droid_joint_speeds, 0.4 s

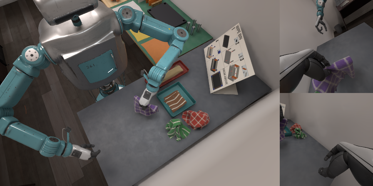R joints 67 66 -81 100 96 -29 7, 497 -236 922, -9 42 -90, 92 38 9, 17, tips 15 25 124, 15 69 125, 7 43 75. L joints 69 49 -72 117 72 -62 3, 431 124 956, -4 6 -100, -47 88 7, 0, tips 16 -43 122, 23 -56 125, 4 -53 124. Torso joints 334. Base. Camera 719 -42 1781, -40 19 -90, 52 86 -5

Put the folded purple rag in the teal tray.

[-0.01, -0.01, 0.00, -0.01, 0.00, 0.01, -0.01, 0.82, 0.000, 0.000, 0.000, 0.000, 0.000, 0.000, 0.000, 0.000, 0.000, 0.04, 0.41, 0.00, 0.29, -0.11, -0.21, 0.64, 1.00, 0.000, 0.000, 0.000, 0.000, 0.000, 0.000, 0.000, 0.000, 0.000, 0.004, 0.000, 0.000, 0.000]
